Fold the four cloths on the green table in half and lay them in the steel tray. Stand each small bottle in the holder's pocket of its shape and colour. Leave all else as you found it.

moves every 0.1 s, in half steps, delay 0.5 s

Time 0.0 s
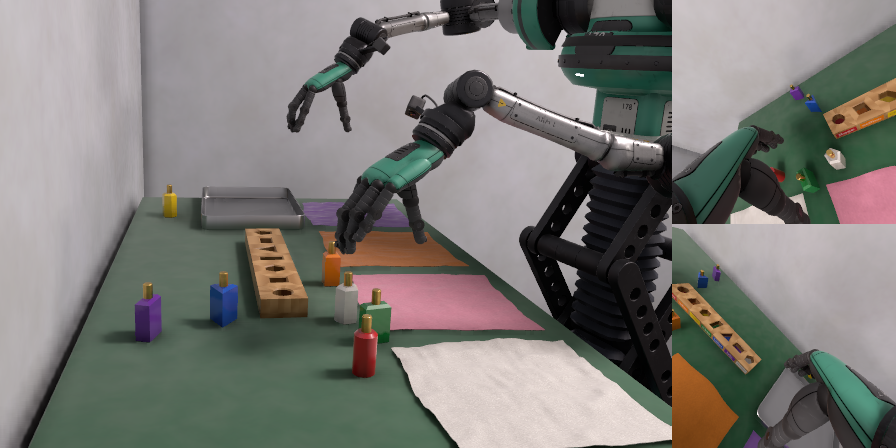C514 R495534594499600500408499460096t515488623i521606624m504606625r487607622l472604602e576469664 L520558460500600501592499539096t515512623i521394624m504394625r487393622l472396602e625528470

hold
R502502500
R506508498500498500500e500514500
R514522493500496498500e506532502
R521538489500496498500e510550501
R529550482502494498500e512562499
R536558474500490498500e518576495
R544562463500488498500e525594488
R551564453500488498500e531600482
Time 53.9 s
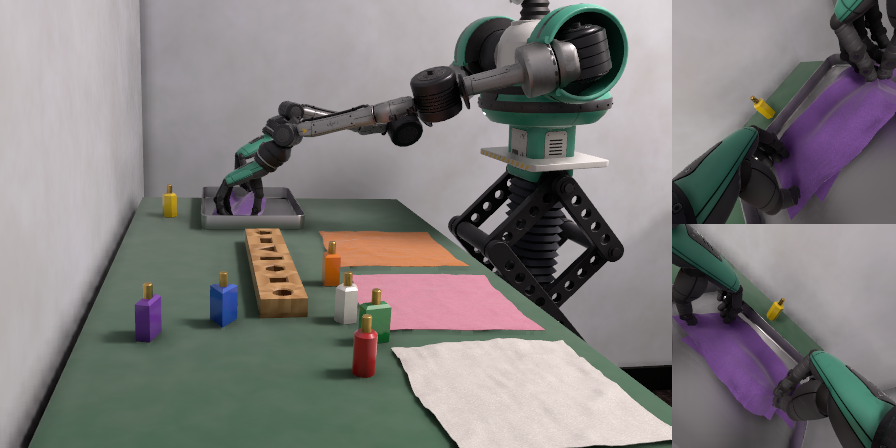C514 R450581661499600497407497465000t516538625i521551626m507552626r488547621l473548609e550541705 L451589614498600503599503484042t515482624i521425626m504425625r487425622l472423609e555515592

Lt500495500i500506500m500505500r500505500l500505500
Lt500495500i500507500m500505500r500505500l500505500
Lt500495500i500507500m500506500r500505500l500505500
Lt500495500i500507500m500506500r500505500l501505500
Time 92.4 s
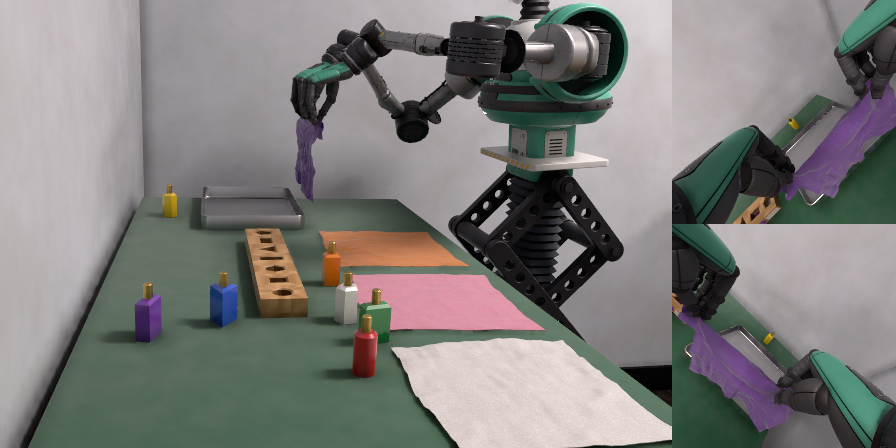C514 R484533664490599494408489461000t515543625i522555627m504551627r488547622l472549609e558540723 L493533619489599502599511497000t513460624i522452625m502452626r488453622l472450609e562493541

hold
hold
hold
hold
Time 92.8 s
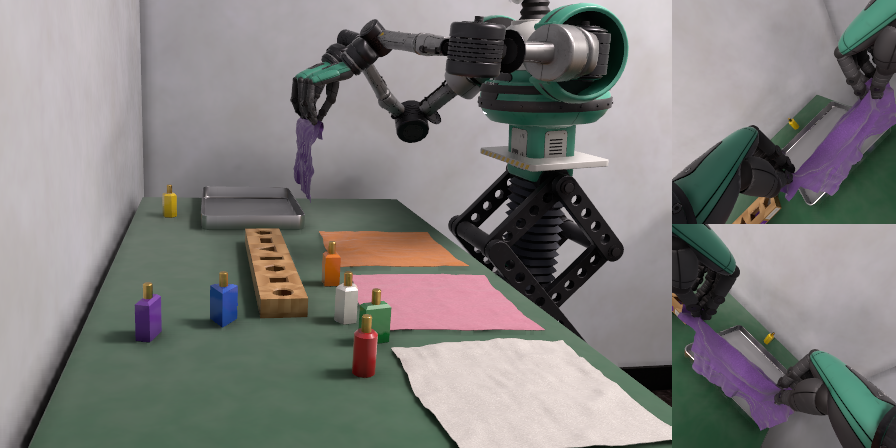C514 R484533664490599494408489461000t515543625i522555627m504551627r488547622l472549609e558540723 L493533619489599502599511497000t513460624i522452625m502452626r488453622l472450609e562493541

hold
hold
R501508502 L502502499
R502516501 L502508499499500498500
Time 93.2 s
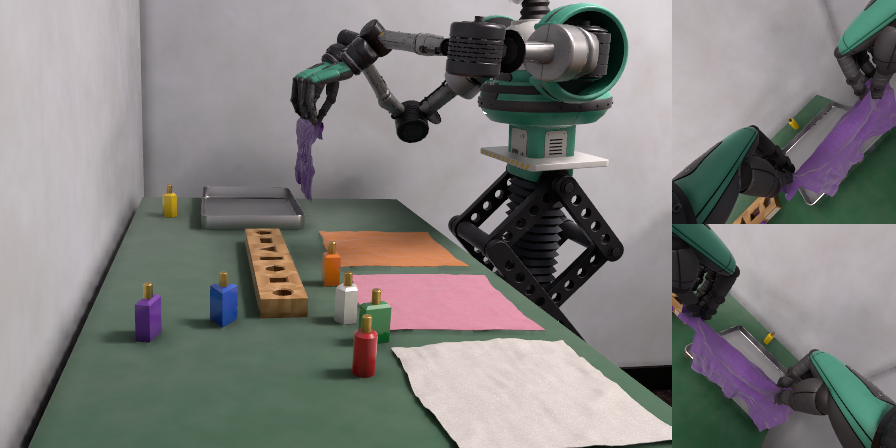C514 R484533664490599494408489461000t515543625i522555627m504551627r488547622l472549609e558540723 L493533619489599502599511497000t513460624i522452625m502452626r488453622l472450609e562493541

R502524499501500498500 L502514499
R502530499 L502518499
R502534499 L502520499499502498500
R504536499499498498500 L502520499
R504534499 L502520501501500498500
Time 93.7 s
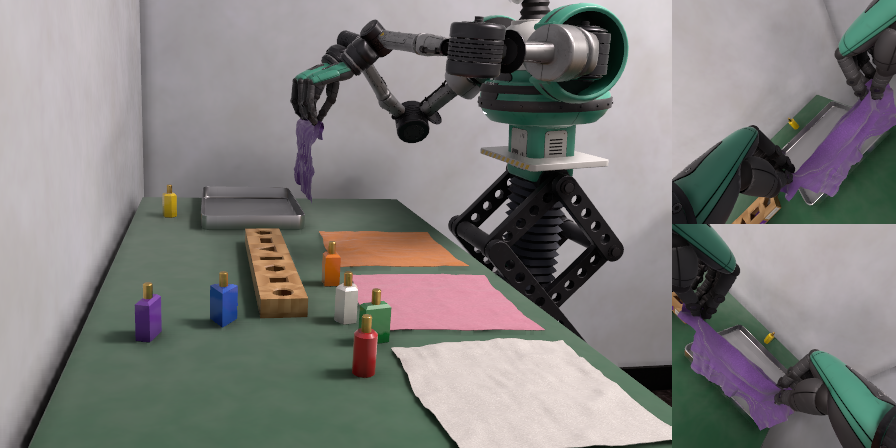C514 R484534664490599494408489461000t515543625i522555627m504551627r488547622l472549609e559541723 L493534619489599502599511498000t513460624i522452625m502452626r488453622l472450609e562493541

R502534499 L502520501501500498500
R504534499501500498500 L504520501
R506532500501498498500 L506520500499502498500e501502498
R511530501 L509520502
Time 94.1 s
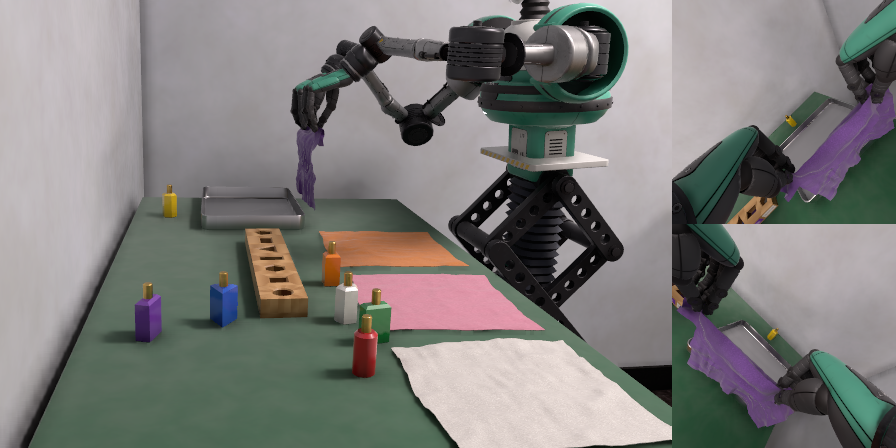C514 R484541664492600495408490461000t515543625i522555627m504551627r488547622l472549609e562543723 L493538619491600501599510497000t513460624i522452625m502452626r488453622l472450609e562495541

R516526504499500498500 L513518502501500498500
R522524504501500498500 L522518504501500498500
R526522505501500498500 L526518505501500498500
R526520505501500496500 L528520504
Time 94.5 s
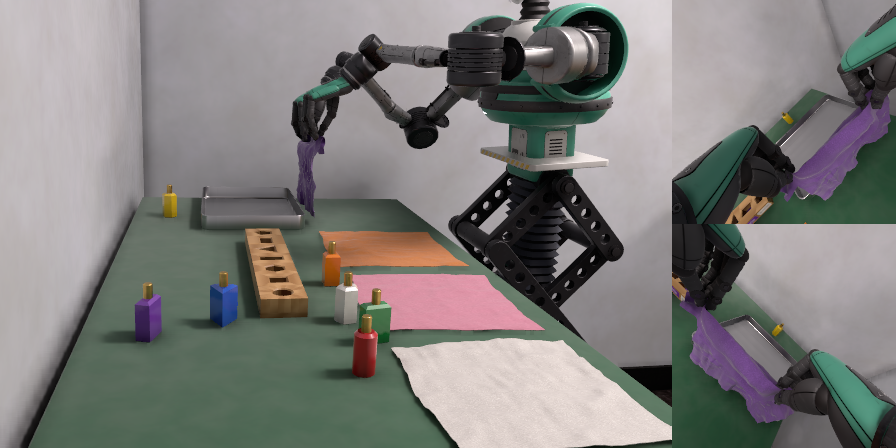C514 R485549664494600495409492460000t515543625i522555627m504551627r488547622l472549609e565545724 L494542619492600502600508497000t513460624i522452625m502452626r488453622l472450609e562497541

R526518505 L528522504501500496500
R526520505501500498500 L526522505
R524520505501500498500 L526522505
R524520505501498498500 L526522505499500498500
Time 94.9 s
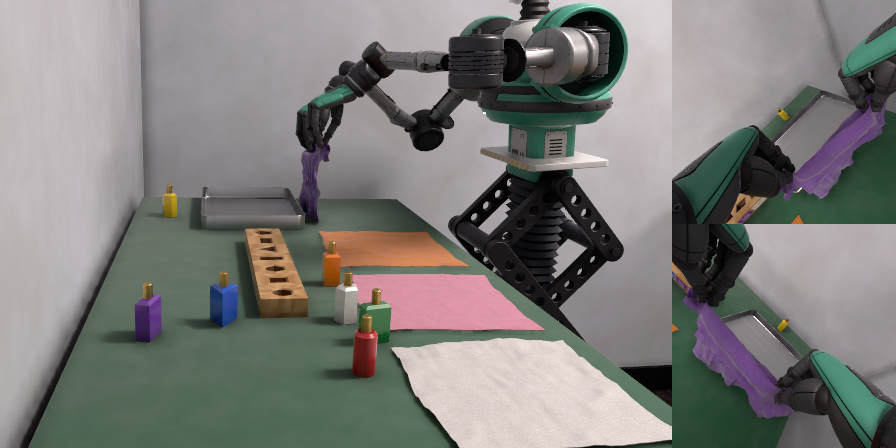C514 R489554665495600496409494460000t515543625i522555627m504551627r488547622l472549609e570546726 L497547620494600503600507496000t513460624i522452625m502452626r488453622l472450609e563498541

R524522505 L524524505499498496500e501504498
R524522505499498498500 L524524504
R524522505499498496500 L524522505501498498500
R524520504 L524524505
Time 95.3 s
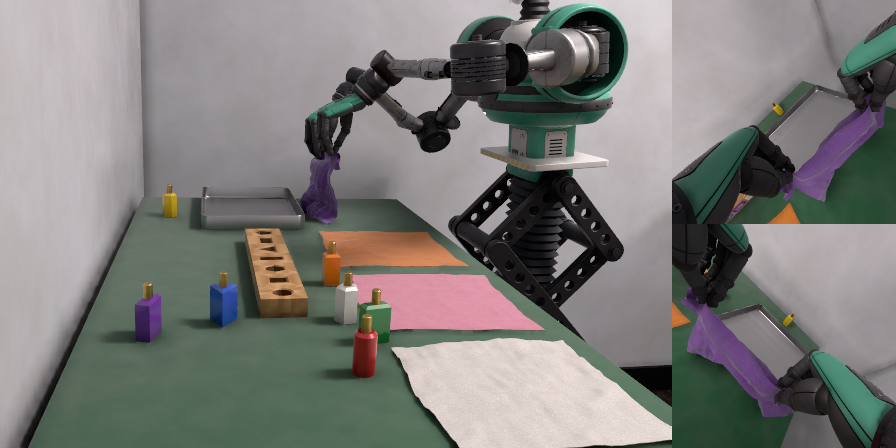C514 R495559666497600496409496460000t515543625i522555627m504551627r488547622l472549609e575548728 L503551621496600503600505496000t513460624i522452625m502452626r488453622l472450609e564501540

R522520504501498498500 L524524504
R522522504 L526524503499500498500
R524522504501498498500 L526524505501498498500
R524520504 L526526505501498498500
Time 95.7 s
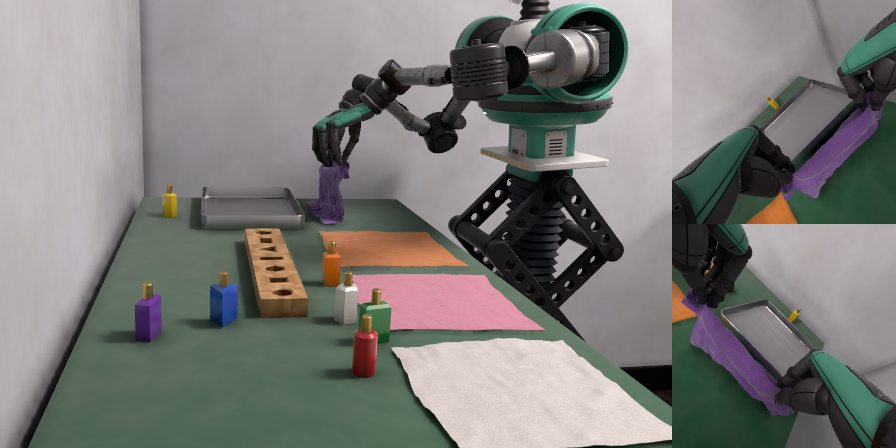C514 R500564667499600496409497459000t515543625i522555627m504551627r488547622l472549609e580548731 L509557622497600503600503498000t513460624i522452625m502452626r488453622l472450609e564503540

R523520506501498498500 L524524505499498498500
R524522505 L524524505499498498500
R524522504 L524524505501500498500
R522520504499500498500 L524524504501500498500e502506501
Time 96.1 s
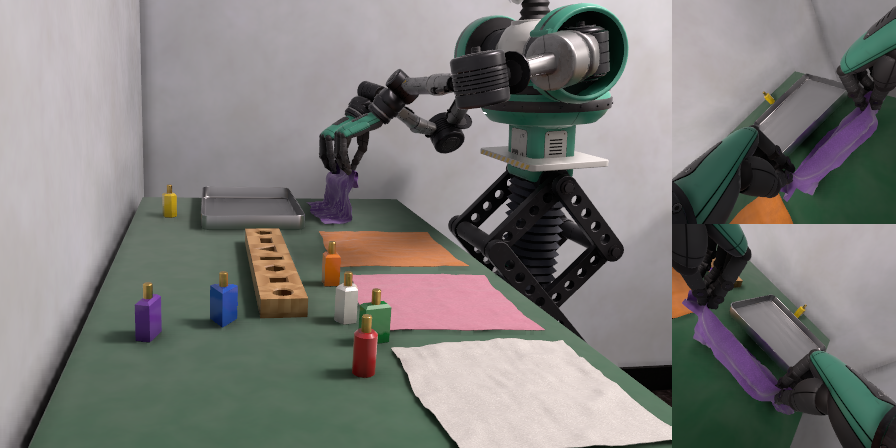C514 R505568668500600497410499457000t515543625i522555627m504551627r488547622l472549609e585548733 L514562623499600503600501498000t513459624i522452625m502452626r488453622l472450609e565506539

R522520504501498496500 L526524503499498498500
R524520504 L524522505499498498500
R524520504499498498500 L526524505501498498500
R520516505499498498500 L526522505501498498500
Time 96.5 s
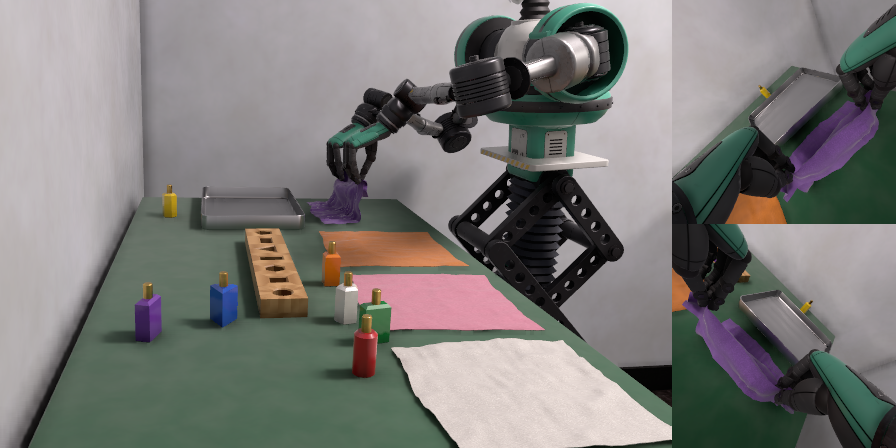C514 R510573669502600497410500456000t515543625i522555627m504551627r488547622l472549609e591548735 L519567624500600504600500500000t513459624i522451625m502452626r488453622l472450609e565509540

R518510503501496498500 L528522504501498498500
R518506503 L529520506499496498500
R516506504499496498500 L529518506499496498500
R513504502499496498500 L529516506502496499500
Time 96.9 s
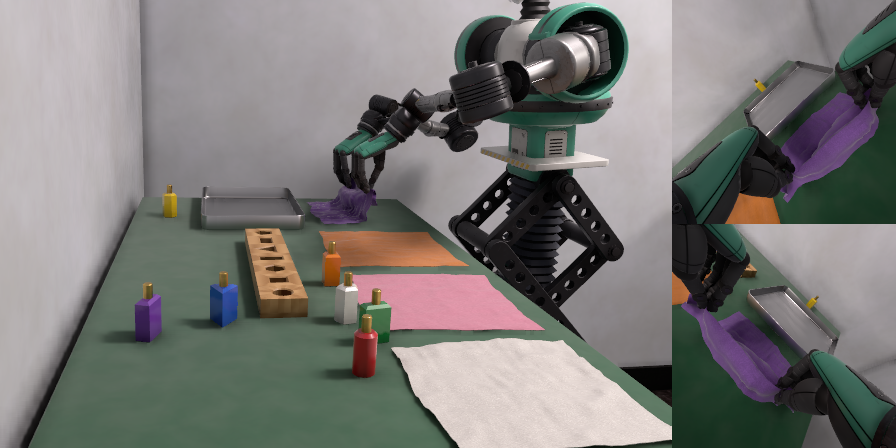C514 R515578670504600498410502456000t515543625i522555627m504551627r488547622l472549609e596547737 L525572625502600504600498501000t513459624i522451625m502452626r488453622l472450609e566511540

R513504502500496500500 L529516506500496500500e500510506
R511502501500496500500 L524516505499496498500e498508507
R509502502 L516510504e499506504
R504500501 L509506502
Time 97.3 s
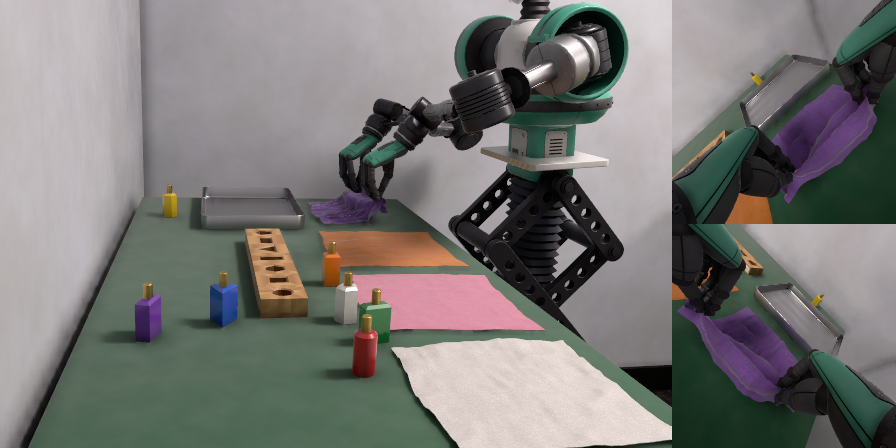C514 R519580670505600498412504454000t515543625i522555627m504551627r488547622l472549609e599546739 L531577626503600504600497503000t513459624i522451625m502452626r488453622l472450609e567515541

hold
hold
hold
hold
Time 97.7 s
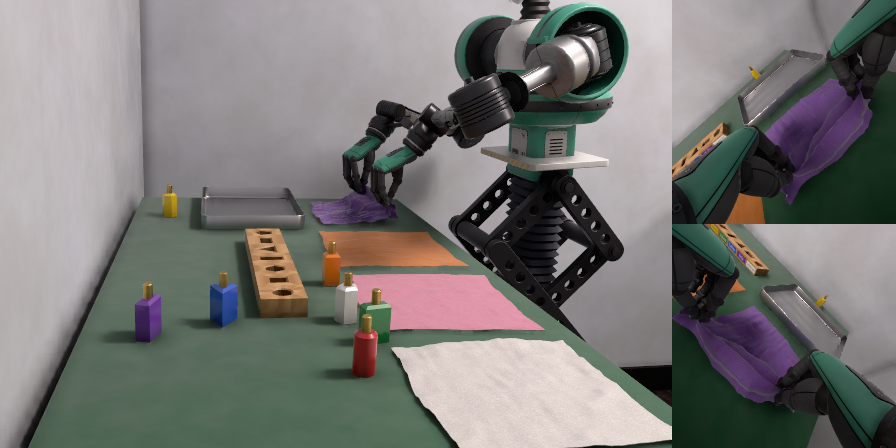C514 R521581671506600498413504451000t515543625i522555627m503551627r488547622l472549609e602545740 L536580628504600505600496506000t513459624i522451625m502452626r488453622l472450609e567517542

hold
Rt505538480i497478490m501489493r499502500l500503501 Lt507466482i497518491m503509495r500498500l500498501
Rt502515493i499495496m500504498r500508500l498511502 Lt504487494i499498500m501496499r499490501l498490502
Rt501486499i499514500m501521501r499524501l499522501 Lt502514500i500481501m500477501r499474502l499479501
Rt501475499i499518499m502521499r499525500l500522500 Lt502524501i500476501m501478500r500477500l500478500
Rt501470500i499520499m502517499r500518500 Lt502527501i499480499m502483499
Rt500483500i499511499r501509499l501509499 Lt500514500i499488499m501490498r501493498l501491499
Ri500504500m500503500l501505499 Lm500495499l501495499
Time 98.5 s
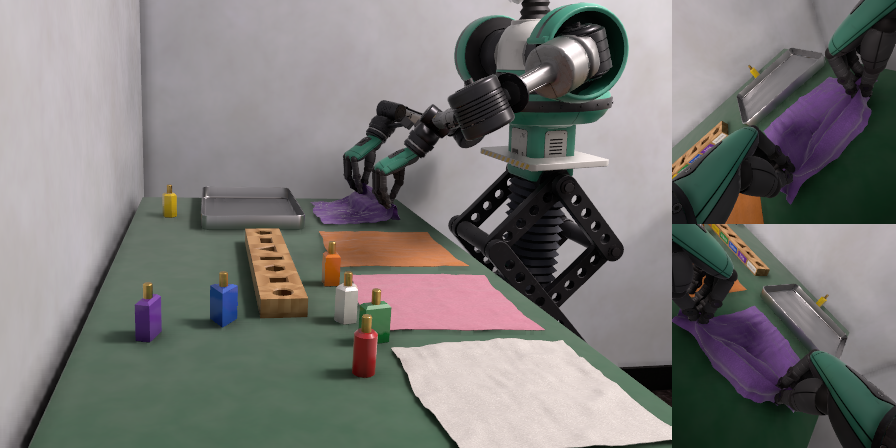C514 R522581671506600498413504451000t514543625i522555627m503551627r487547622l472549609e602545740 L537581628504600505600496506000t513459624i522451625m502452626r488452622l472450609e567518542

Rt499500500 Lt500499500i500498500
Rt500501500i500499500 Lr500499500
hold
hold
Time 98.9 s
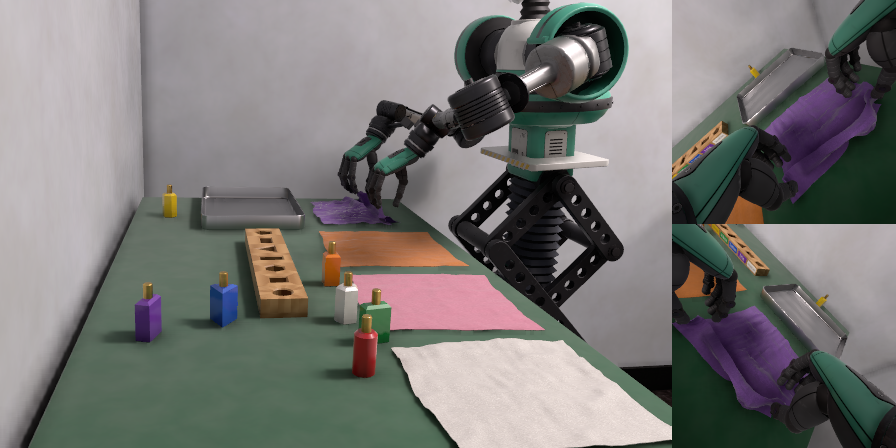C514 R522581671506600498413504451034t515523624i521572626m504572626r486573622l471573610e602545740 L537581628504600505600496506034t515478625i521429626m504429626r487428622l471427610e567518542

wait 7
R500498500 L499496498
R501492502 L498492499501500502500
R501486502499504504500 L493488498499502504500
R501482502500506506500 L491482496497506505500
R501482502499506504500 L487480498497506505500
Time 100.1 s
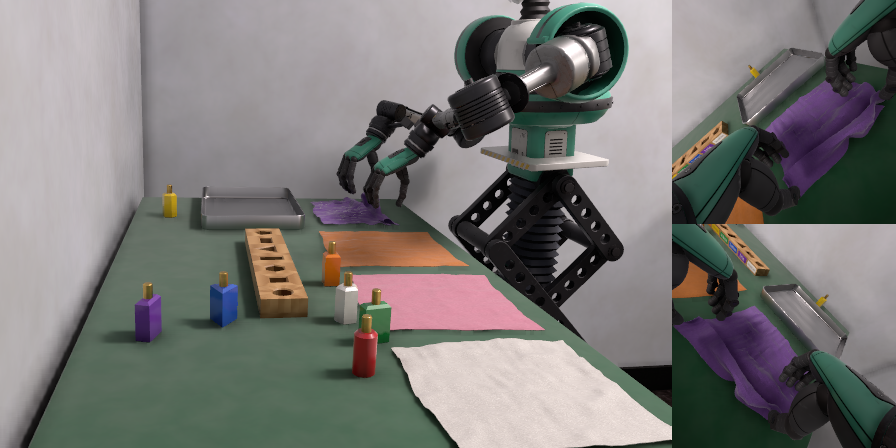C514 R522581671506600498413504451042t515518624i521575625m504575625r488576622l472578609e602545740 L537581628504600505600496506042t515482624i521424625m504425625r488424621l472422609e567518542

R497484503499506504500 L484484496499506504500
R495488504499506504500 L482488497499506504500
R492490502499504502500 L480488495499506504500
R490492501499504502500 L478490496501506502500
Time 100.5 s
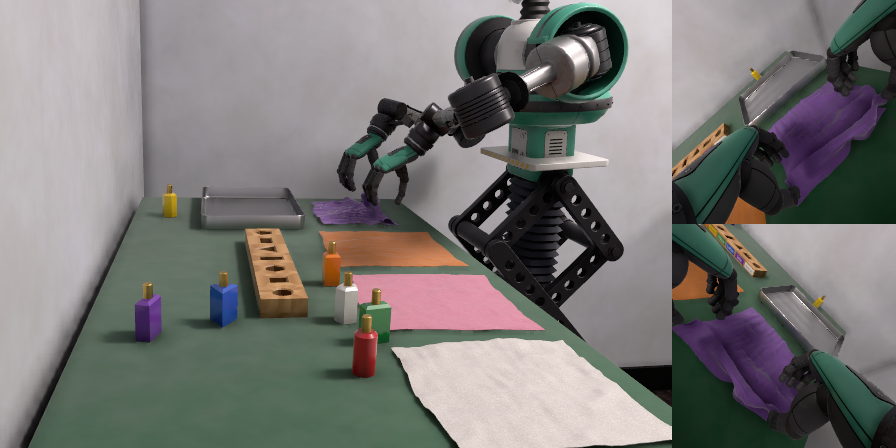C514 R522579671504600497412502452042t515518624i521575625m504575625r488576622l472578609e603544741 L536579627502600504600498505042t515482624i521424625m504425625r488424621l472422609e567517542

R488494501501506502500 L477494494501504502500
R490496503 L480496495501504502500
R492498502500504500500 L484498496
R494498502 L489498499498502501500
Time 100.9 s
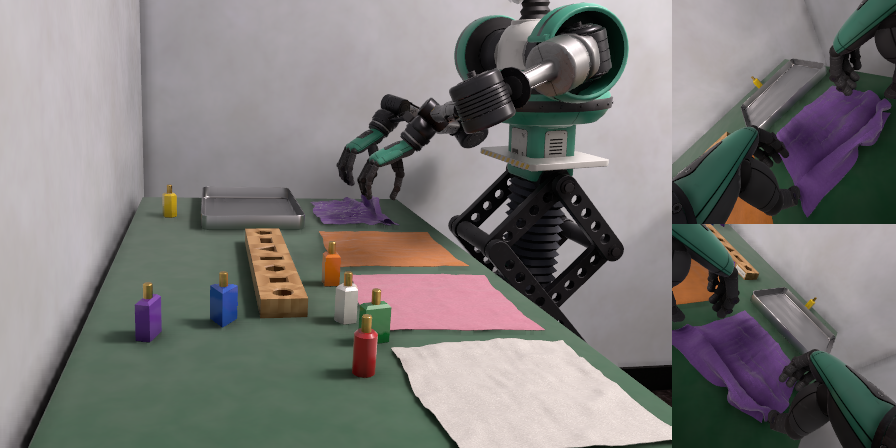C514 R521576672501600497410499456042t515518624i521575625m504575625r488576622l472578609e604545740 L532576627499600503600501500042t515482624i521424625m504425625r488424621l472422609e567515541

hold
hold
hold
R493500498t500503500i500499500m500499500r500499500l500499500 L493502498t500497500i500501500m500501500r500501500l500501500e498492499
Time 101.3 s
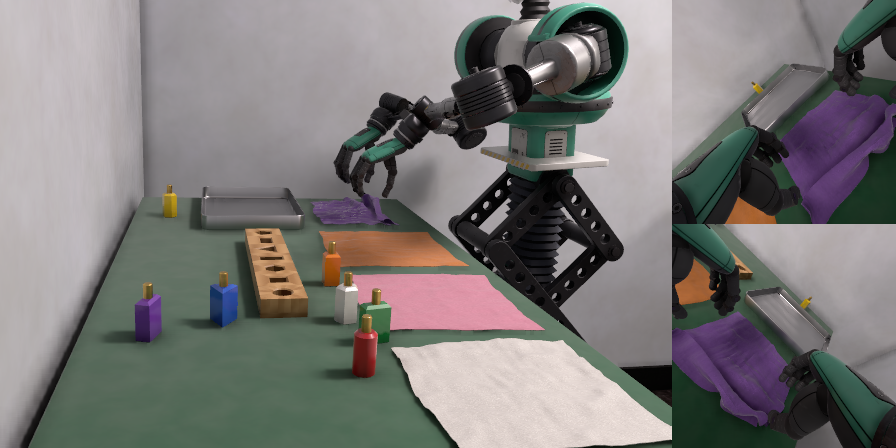C514 R518575672500600497409498459042t515518624i521575625m504575625r488576622l472578609e603545740 L528575626498600504600502497042t515482624i521424625m504425625r488424621l472422609e567513539

R484502496t500507499i500496499m500498499 L482502497t500493499i500504499m500502499
R474504495500502500500t500501500i500499500m500499500 L472504496t500499500i500501500m500501500
R467506495500504500500r500499500 L463506496t500502500
R465506493500504500500 L461506495502502499500
R465506493500504500500 L461506495
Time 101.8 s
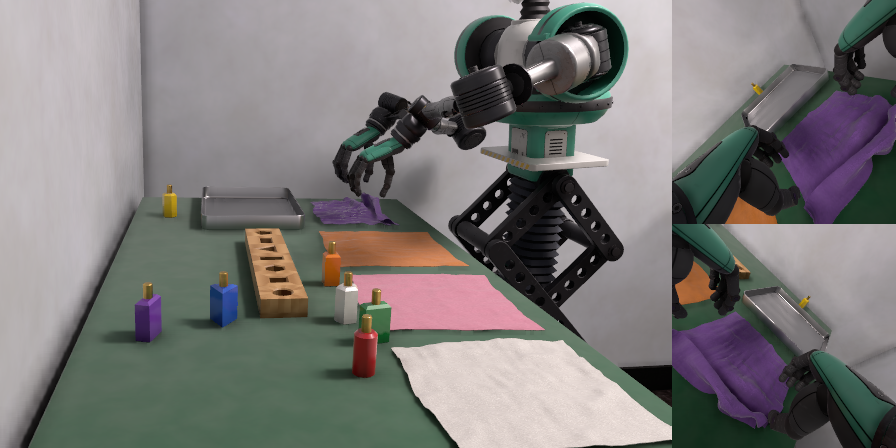C514 R518574672500600496408498460042t515518624i521575625m504575625r488576622l472578609e602546739 L527575626498600503600502496042t515482624i521424625m504425625r488424621l472422609e567513540

R467510495t500499500 L463508494
R469514494500504500500 L465512495499500498500
R472518496 L470518496499502498500
R476522496500504500500 L472524496e494502508
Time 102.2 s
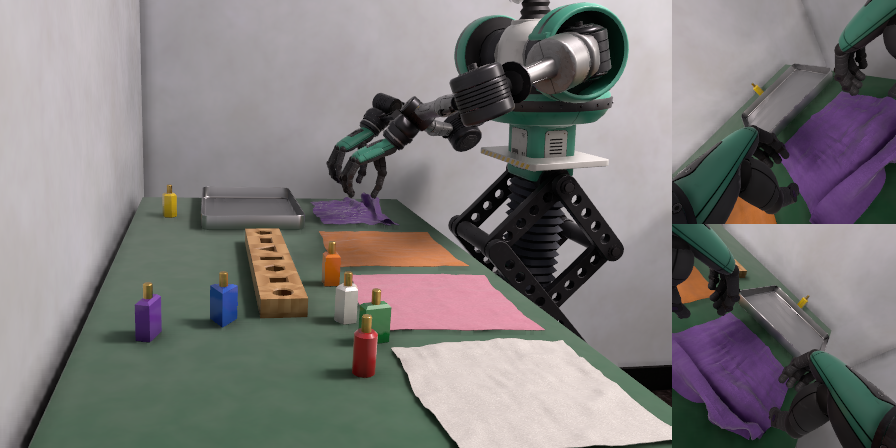C514 R513575671500600496408498461038t515521624i521573625m504574625r488575622l472577609e598547737 L521576625498600503600502496038t515479624i521426625m504426625r488425621l472423609e566512540

R482526497 L476528496501502502500
R486528496 L480526497501504502500
R489526497501502502500 L487526498
R494522500 L491522498
